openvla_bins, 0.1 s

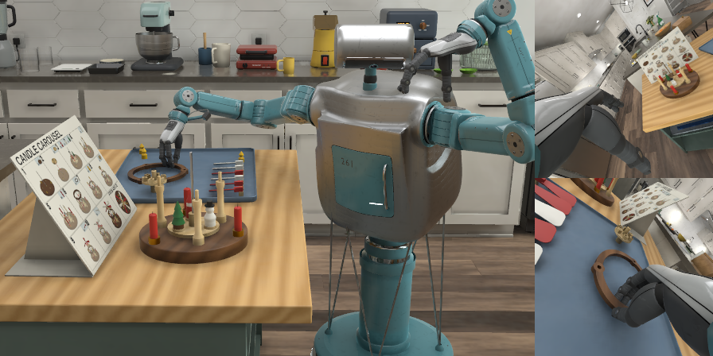R -311 -49 2190, 0 96 29, -50 26 -83, 11, tips 15 32 124, 25 58 125, 8 59 125. L 335 -183 1419, -24 95 19, 89 13 44, 96, tips 15 12 123, 21 -106 124, 4 -106 125. Base. Camera 626, 0 -96 -30

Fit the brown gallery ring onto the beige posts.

128 120 126 128 148 134 0 128 128 128 128 128 128 128 128 128 128 128 128 128 128 128 255 128 128 128 128 128 128 128 128 128 128 128 128
